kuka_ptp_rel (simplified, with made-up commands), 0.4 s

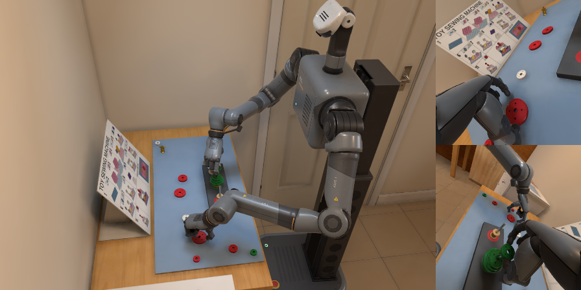R joints 15 33 -41 120 46 -70 -17, 440 -22 122, 0 -1 -100, 31 95 -1, 16, tips 17 24 107, 26 68 109, 6 45 65, -13 42 58. L joints 3 43 -29 104 35 -49 7, 525 240 36, -1 1 -100, -90 44 2, 41, tips 17 -7 117, 27 -85 118, 6 -44 75, -13 -40 67. Torso joints 757. Base. Camera 542 1134 1181, -7 -78 -63, -100 8 2

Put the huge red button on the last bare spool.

R: PTP_REL {A1 -0.48, A2 -0.11, A3 -0.49, A4 -0.80, A5 -0.45, A6 1.00, A7 -0.56}
R: GRIP(1.5)
L: PTP_REL {A1 -0.13, A2 -1.05, A3 -0.86, A4 -2.04, A5 -0.85, A6 1.72, A7 -0.48}
L: GRIP(40.4)
